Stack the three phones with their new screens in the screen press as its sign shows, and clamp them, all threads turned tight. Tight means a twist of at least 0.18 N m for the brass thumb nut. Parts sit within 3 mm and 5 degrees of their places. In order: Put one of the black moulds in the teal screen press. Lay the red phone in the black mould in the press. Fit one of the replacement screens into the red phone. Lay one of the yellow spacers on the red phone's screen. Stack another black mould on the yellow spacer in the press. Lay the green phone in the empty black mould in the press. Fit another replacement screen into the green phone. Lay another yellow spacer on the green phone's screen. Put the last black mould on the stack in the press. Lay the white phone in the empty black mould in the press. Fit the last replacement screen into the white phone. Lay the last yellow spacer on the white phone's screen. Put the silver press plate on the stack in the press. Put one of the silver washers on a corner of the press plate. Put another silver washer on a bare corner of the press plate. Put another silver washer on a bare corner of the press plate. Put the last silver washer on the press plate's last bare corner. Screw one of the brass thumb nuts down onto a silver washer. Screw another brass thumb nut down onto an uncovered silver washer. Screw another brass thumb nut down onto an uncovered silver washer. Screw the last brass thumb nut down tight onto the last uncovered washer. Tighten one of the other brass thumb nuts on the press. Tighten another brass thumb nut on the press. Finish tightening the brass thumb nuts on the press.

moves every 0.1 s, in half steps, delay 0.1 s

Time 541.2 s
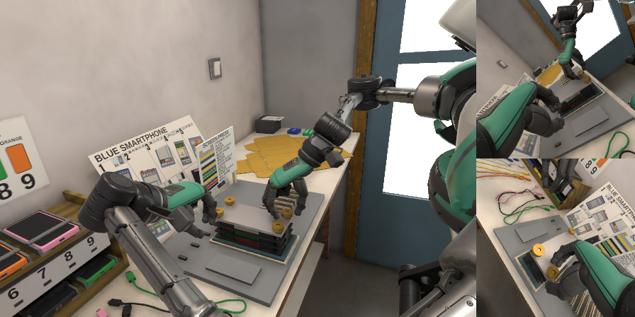C523 R521598394501600501400501506036t515521624i524572626m507572626r491539564l479539559e592546465 L476584365517594531453535419017t515469625i523437625m506437625r490459566l479461559e512574281

R500500500500488500500r499501501
R502498499500484500500
R502498499498476501500r500500501
R500498500498466501500
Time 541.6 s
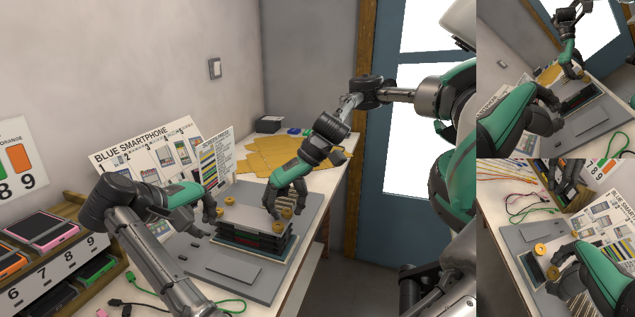C523 R521598394501600501400501497036t515521624i524572626m507572626r490540565l478539559e594546465 L476584365517594531453535419017t515469625i523437625m506437625r490459566l479461559e512574281

R501500502500462500500
R501500502500460500500e520492509
R500500500500460500500
R500498500500458500500
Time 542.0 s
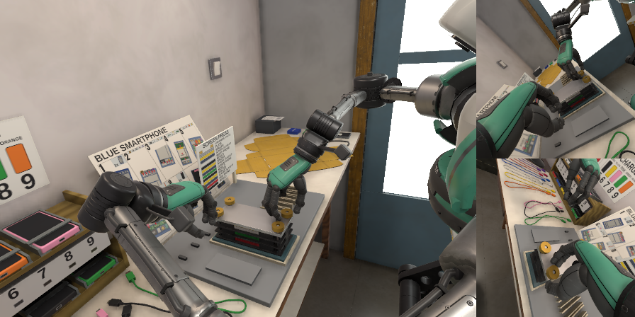C523 R521598394500600501405500470036t515521624i524572626m507572626r490540566l478539559e598545467 L476584365517594531453535419017t515469625i523437625m506437625r490459566l479461559e512574281

R500500500500458500500
R500498500498460501500
R500500500498460501500
R503500501500458500500
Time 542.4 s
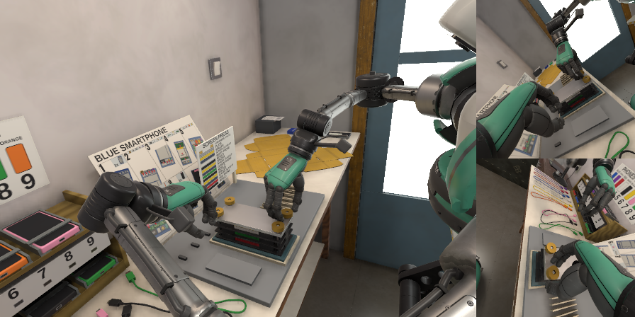C523 R521598394500600500417500444036t515521624i524572626m507572626r490540566l478539559e600545468 L476584365517594531453535419017t515469625i523437625m506437625r490459566l479461559e512574281

R501500502500458500500
R500498500500460500500
R500500500500460500500
R502500499500458500500
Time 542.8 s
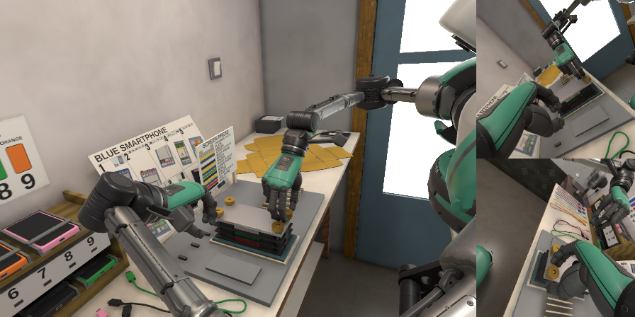C523 R521598394499600500437500422036t515521624i524572626m507572626r490540566l478539559e599546468 L476584365517594531453535419017t515469625i523437625m506437625r490459566l479461559e512574281

R502500499500458500500
R500498500500458500500e483506492
R500500500500458500500
R502500499500460500500m499500499
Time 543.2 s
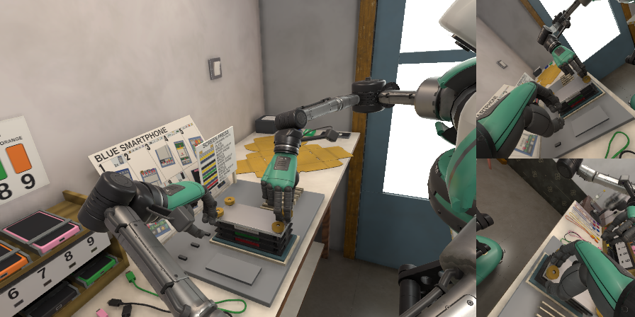C523 R521597394499600500462499407036t515521624i524572626m507572626r490540566l478539559e596549466 L476584365516594531453535419017t515469625i523437625m506437625r490459566l479461559e512574281

R502500499500460500500
R502500499500458500500
R500500500500458500500
R500500500500460500500
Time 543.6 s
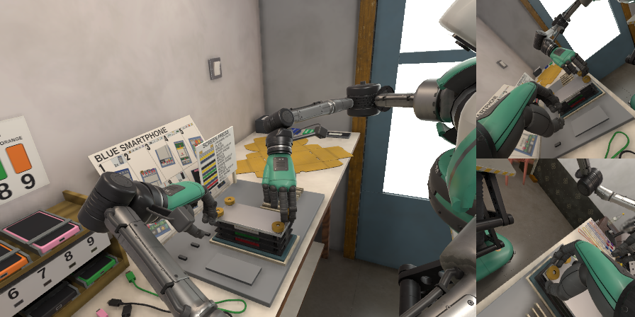C523 R521597394499600499491499400035t515521624i524572626m506572625r490540566l478539559e592551464 L476584365517594531453535419017t515469625i523437625m506437625r490459566l479461559e512574281

R500498500500460500500
R500498500500462500500e472496482
R500498500500470500500m501500501
R500498500500480500500
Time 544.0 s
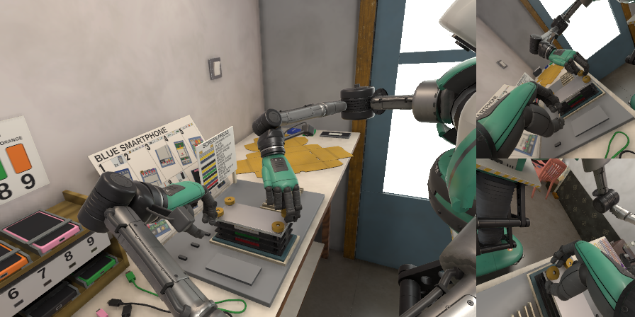C523 R521597394499600498518499402036t515521624i524572626m506572625r490540566l478539559e586552460 L476584365517594531453535419017t515469625i523437625m506437625r490459566l479461559e512574281

R500500500500488500500
R500500500500492500500
R502500499500494500500
R502500499500494500500
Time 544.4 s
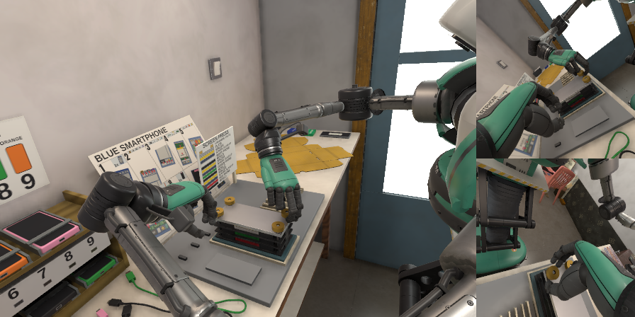C523 R521597394499600498527499404036t515521624i524572626m507572626r490540566l478539559e583552458 L476584365517594531453535419017t515469625i523437625m506437625r490459566l479461559e512574281

hold
hold
Rt500502501i500496500m500496500
Rt500505501i500494500m500494500
R501500502t500505500i500494500m500494500
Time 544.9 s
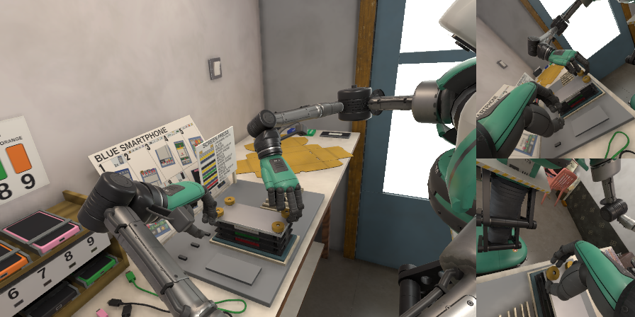C523 R521597394499600498529499404035t515522624i524572626m507571626r490540566l478539559e583552458 L476584365517594531453535419017t515469625i523437625m506437625r490459566l479461559e512574281

Rt500507500i500494500m500494500
R500500500t500507500i500494500m500494500
Rt500501499i500494499m500499499
R500500500502504499500t500504499i500498500m499497499
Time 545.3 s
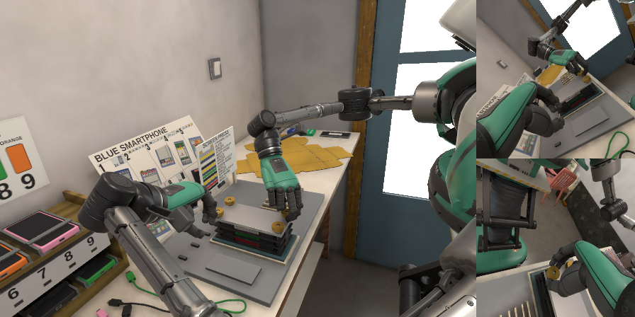C523 R521597394499600498529499404023t515527625i524564626m507565626r490540566l478539559e583552458 L476584365517594531453535419017t515469625i523437625m506437625r490459566l479461559e512574281

R500500500500510500500t501516496i499494498m499492497r500501499l500500499
R498500501500520500500t503527491i498489496m499487495r500500497l501500497
R500500500500530500500t503525492
R500498500500536500500t503524492i498488496m500487495r500500497l501501497
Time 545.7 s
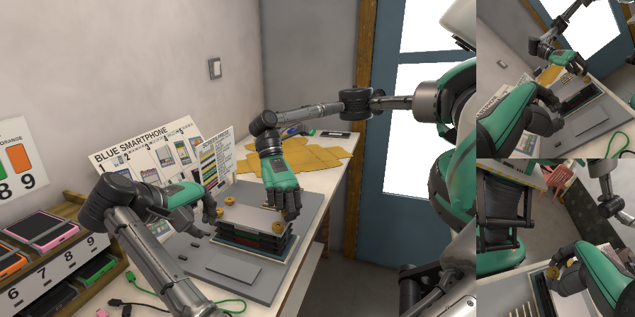C523 R521598394499600498522499402021t514528625i524563626m506564626r490540565l478539558e584552459 L476584365517594531453535419017t515469625i523437625m506437625r490459566l479461559e512574281

R500498500500536500500t504527491i497487496m499486494r500500497l501501497
R498498501500536500500t506530489i497486495m499484493e525490518
R497498499500534500500t508532487i497485494m499482492r500500497l500500498
R497498499501522502500t510532487l500500498
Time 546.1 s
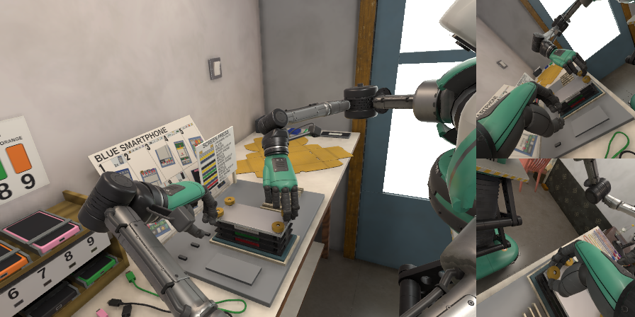C523 R521598394500600499497499400019t510529624i524562625m506565626r490540561l479540555e589552462 L476584365517594531453535419017t515469625i523437625m506437625r490459566l479461559e512574281

R497498499501510502500t512532487i497486495r500501497l500500498
Rl500501498
hold
R496498500500502500500t514533487r500501498l500501499
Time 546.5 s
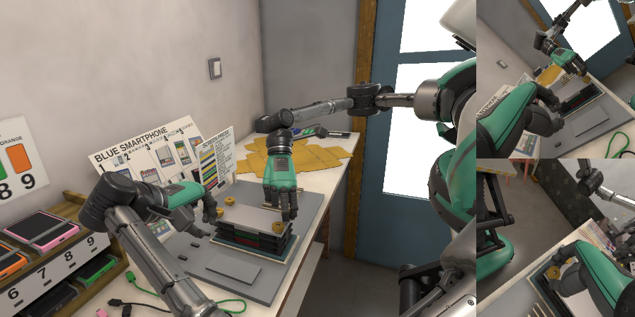C523 R521598394499600499488499401019t509529624i525561625m507565626r490541558l479540552e591551464 L476584365517594531453535419017t515469625i523437625m506437625r490459566l479461559e512574281

R496498500500512500500
R497498499500520500500
R498498501500516500500t514533486i496485494r499502499l500501499
R498498501500508500500
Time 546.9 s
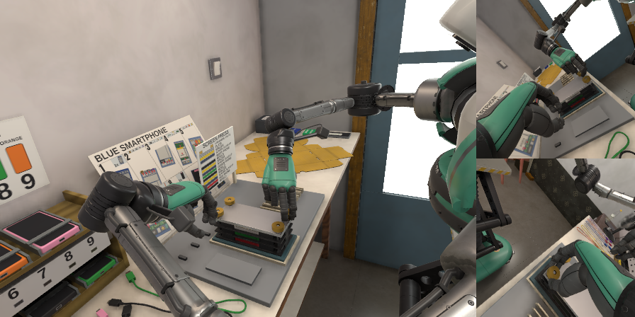C523 R521598394499600499481499402019t510529624i525561625m507565626r490541556l478541551e593551464 L476584365517594531453535419017t515469625i523437625m506437625r490459566l479461559e512574281

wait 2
Rt512526491i497488496m498486494
Rt504509498i499496499m499495498
Rt500499500i500501500m501500500
Rt500499500i500501500m501501500
